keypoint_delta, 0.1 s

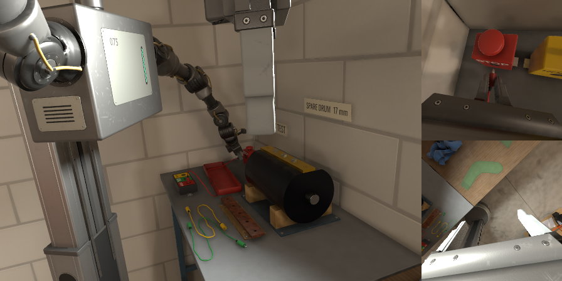R 45 43 267, 0 100 0, -21 0 -98, 110. L 118 519 1511, 32 85 43, 28 34 -90, 14. Base. Camera 577, -2 26 96, 100 9 0

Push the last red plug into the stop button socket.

R500500500 L510500504495496512503505488 B500500500
